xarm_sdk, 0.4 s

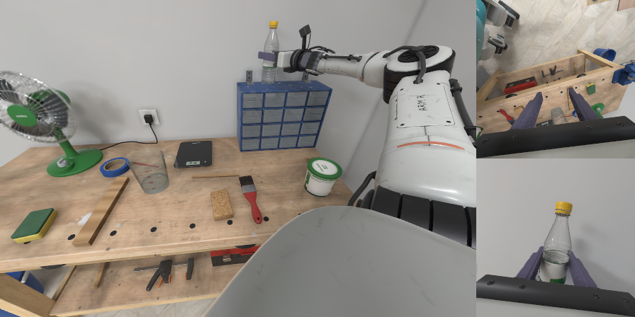R 570 -816 421, 93 -36 0, -36 -93 0, 57. L 355 99 316, 38 -18 -91, 72 67 18, 66. Camera 125 -68 511, 51 -63 -59, -78 -63 0
right.set_servo_cartesian([570.2, -816.1, 420.8, 113.2, -89.7, 45.8])
right.set_gripper_position(380)
left.set_servo_cartesian([354.8, 99.1, 316.1, 169.1, 22.4, 128.5])
left.set_gripper_position(440)

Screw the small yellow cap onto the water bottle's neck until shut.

right.set_servo_cartesian([569.5, -814.5, 409.3, 110.0, -89.7, 49.1])
right.set_gripper_position(349)
left.set_servo_cartesian([354.6, 99.3, 316.1, 169.0, 22.4, 128.5])
